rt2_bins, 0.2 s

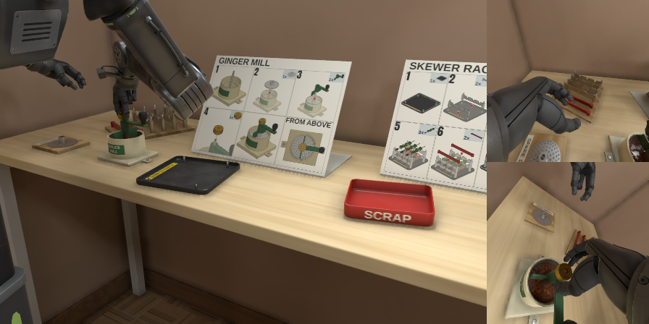R 512 10 129, 0 0 -100, 73 68 0, 40, tips 13 13 105, 20 66 105, 5 66 105, -9 34 55, -18 33 50. L 593 198 192, 7 -67 -74, -99 -11 0, 33, tips 12 -16 104, 20 -62 106, 5 -62 105, -8 -34 56, -17 -33 50. Base. Camera -610 -636 417, 91 25 -33, 25 -97 -3

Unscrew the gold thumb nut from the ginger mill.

0 128 128 128 128 128 128 126 128 128 128 128 128 128 128 128 128 128 128 128 128 128 128 128 128 128 128 128 128 148 128 128 128 128 128 128 128 128 128 128 128 128 128 128 128 128 128 128
